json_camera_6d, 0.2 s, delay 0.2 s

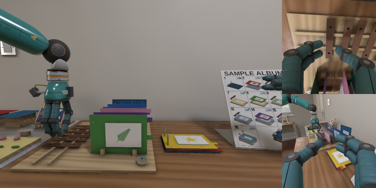R 325 -27 336, -92 -3 39, 39 -7 92, 26, tips 0 -22 146, 12 21 147, -12 21 147. L -249 110 430, 0 100 9, 2 -9 100, 25, tips 0 22 146, 12 -20 147, -12 -20 147. Base. Head 36 4. Camera 212, 0 -100 -8
{"right": {"position": [0.325, -0.027, 0.336], "rotation": [0.002, -0.997, -0.082, 0.395, -0.075, 0.916], "gripper": 0.026, "thumb": [0.000, -0.022, 0.146], "index": [0.012, 0.021, 0.147], "middle": [-0.012, 0.021, 0.147]}, "left": {"position": [-0.249, 0.110, 0.430], "rotation": [-1.000, 0.002, 0.020, 0.020, -0.087, 0.996], "gripper": 0.025, "thumb": [0.000, 0.022, 0.146], "index": [0.012, -0.020, 0.147], "middle": [-0.012, -0.020, 0.147]}, "base": [0.000, 0.000, 0.000], "head": [0.620, 0.077]}

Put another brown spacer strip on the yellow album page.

{"right": {"position": [0.325, -0.027, 0.336], "rotation": [0.002, -0.997, -0.082, 0.394, -0.075, 0.916], "gripper": 0.026, "thumb": [0.000, -0.022, 0.146], "index": [0.012, 0.021, 0.147], "middle": [-0.012, 0.022, 0.147]}, "left": {"position": [-0.249, 0.116, 0.431], "rotation": [-1.000, 0.001, 0.020, 0.020, -0.089, 0.996], "gripper": 0.025, "thumb": [0.000, 0.022, 0.146], "index": [0.012, -0.021, 0.147], "middle": [-0.012, -0.020, 0.147]}, "base": [0.000, 0.000, 0.000], "head": [0.619, 0.077]}
